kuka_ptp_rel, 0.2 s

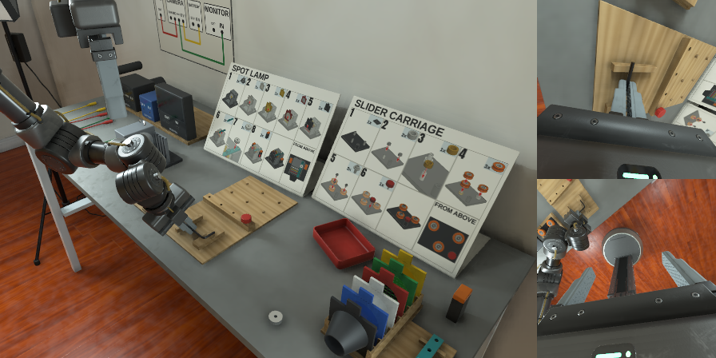R joints 126 24 -83 130 -84 39 -160, 360 -141 476, 0 0 -100, 0 -100 0, 110. L joints 23 8 -47 94 -62 -95 -142, 475 92 21, 46 19 -87, 81 31 49, 4. Torso joints 854. Base. Camera 346 -700 680, 33 77 -55, 92 -40 0

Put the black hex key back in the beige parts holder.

R: PTP_REL {A1 -0.01, A2 0.02, A3 -0.03, A4 -0.03, A5 -0.02, A6 -0.01, A7 -0.07}
L: PTP_REL {A1 -0.04, A2 -0.14, A3 0.34, A4 -0.17, A5 -0.10, A6 0.09, A7 -0.28}
L: GRIP(19.1)
